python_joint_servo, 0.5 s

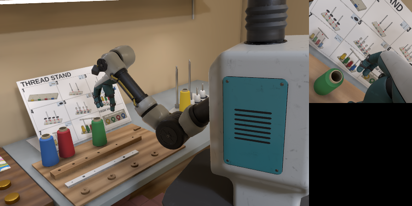R joints 47 -1 91 -8 -99 8, 611 -246 159, 0 0 -100, 98 -19 0, 60, tips 15 9 124, 24 84 125, 6 85 126, -10 40 66, -21 39 60. Torso joints 332. Base. Camera -82 506 523, 50 -80 -34, -85 -52 -5
arm.servo_j([0.820, -0.013, 1.588, -0.132, -1.726, 0.132])
arm.gripper.move(0.060)
arm.move_thumb(0.015, 0.009, 0.124)
arm.move_index(0.024, 0.084, 0.125)
arm.move_middle(0.006, 0.085, 0.126)
arm.move_ring(-0.010, 0.040, 0.066)
arm.move_little(-0.021, 0.039, 0.060)
torso.move(0.332)
base.move(0.000, 0.000, 0.000)

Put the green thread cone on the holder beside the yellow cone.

arm.servo_j([0.838, -0.086, 1.509, -0.145, -1.658, 0.073])
arm.move_middle(0.006, 0.084, 0.125)
arm.move_ring(-0.010, 0.040, 0.065)
